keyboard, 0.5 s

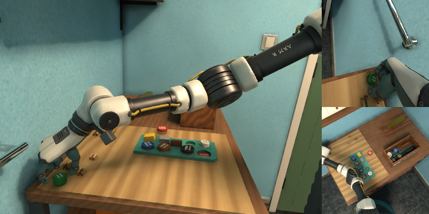R -248 363 479, -15 97 20, -80 0 -60, 31, tips 15 15 124, 15 78 125, 6 43 74, -10 40 66, -21 39 60. Base. Camera 395, 2 32 95, 100 -5 0

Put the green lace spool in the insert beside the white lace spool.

> d1 f2 x7 thumb 0 5 0 index 0 -5 0
